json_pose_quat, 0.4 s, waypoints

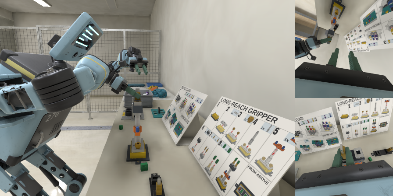R 532 -55 272, 81 12 -57, 15 -99 1, 11. L 531 165 368, 36 -74 -57, 90 44 0, 31. Base. Camera 632 -780 407, -8 98 -20, 100 8 1
{"right": {"position": [0.532, -0.055, 0.272], "rotation": [0.030, -0.883, -0.067, -0.463], "gripper": 0.011}, "left": {"position": [0.531, 0.165, 0.368], "rotation": [0.391, 0.469, 0.753, -0.246], "gripper": 0.031}, "base": [0.000, 0.000, 0.000]}

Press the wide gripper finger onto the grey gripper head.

{"right": {"position": [0.531, -0.057, 0.275], "rotation": [0.029, -0.887, -0.068, -0.456], "gripper": 0.000}, "left": {"position": [0.532, 0.165, 0.368]}}
